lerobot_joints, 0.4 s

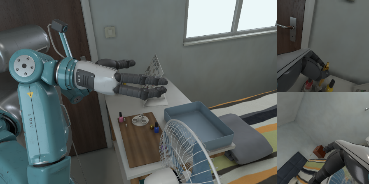R joints 85 39 -14 121 31 -108 116, 521 -299 641, 86 48 -18, 48 -87 -6, 96, tips 15 -12 123, 21 106 124, 4 106 125. L joints 6 32 39 90 -26 -68 123, 344 777 162, 58 61 -55, 71 -70 -3, 5, tips 16 -33 124, 16 -60 125, 7 -45 63. Torso joints 318. Base. Camera 507 -663 805, 0 87 -50, 100 -3 -5
{"right_j1.pos": 85.2, "right_j2.pos": 38.9, "right_j3.pos": -14.2, "right_j4.pos": 120.6, "right_j5.pos": 31.2, "right_j6.pos": -108.2, "right_j7.pos": 115.9, "right_grip.pos": 100, "right_thumb_x.pos": 15.0, "right_thumb_y.pos": -12.0, "right_thumb_z.pos": 123.1, "right_index_x.pos": 21.2, "right_index_y.pos": 105.6, "right_index_z.pos": 124.2, "right_middle_x.pos": 4.0, "right_middle_y.pos": 106.3, "right_middle_z.pos": 125.3, "left_j1.pos": 6.0, "left_j2.pos": 32.1, "left_j3.pos": 38.6, "left_j4.pos": 89.6, "left_j5.pos": -25.7, "left_j6.pos": -67.8, "left_j7.pos": 122.7, "left_grip.pos": 5, "left_thumb_x.pos": 15.9, "left_thumb_y.pos": -32.5, "left_thumb_z.pos": 124.1, "left_index_x.pos": 15.7, "left_index_y.pos": -60.1, "left_index_z.pos": 125.5, "left_middle_x.pos": 6.5, "left_middle_y.pos": -44.7, "left_middle_z.pos": 63.1, "t1.pos": 317.5, "forward.pos": 0.0, "left.pos": 0.0, "turn_left.pos": 0.0}

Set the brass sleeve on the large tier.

{"right_j1.pos": 85.1, "right_j2.pos": 38.9, "right_j3.pos": -14.1, "right_j4.pos": 120.7, "right_j5.pos": 31.2, "right_j6.pos": -108.2, "right_j7.pos": 115.9, "right_grip.pos": 100, "right_thumb_x.pos": 15.0, "right_thumb_y.pos": -12.0, "right_thumb_z.pos": 123.1, "right_index_x.pos": 21.2, "right_index_y.pos": 105.6, "right_index_z.pos": 124.3, "right_middle_x.pos": 4.0, "right_middle_y.pos": 106.3, "right_middle_z.pos": 125.3, "left_j1.pos": 6.0, "left_j2.pos": 30.1, "left_j3.pos": 37.9, "left_j4.pos": 85.7, "left_j5.pos": -28.7, "left_j6.pos": -63.5, "left_j7.pos": 126.2, "left_grip.pos": 0, "left_thumb_x.pos": 16.8, "left_thumb_y.pos": -41.9, "left_thumb_z.pos": 121.3, "left_index_x.pos": 17.6, "left_index_y.pos": -49.8, "left_index_z.pos": 122.2, "left_middle_x.pos": 6.5, "left_middle_y.pos": -44.7, "left_middle_z.pos": 63.0, "t1.pos": 317.8, "forward.pos": -0.3, "left.pos": -0.1, "turn_left.pos": 0.0}
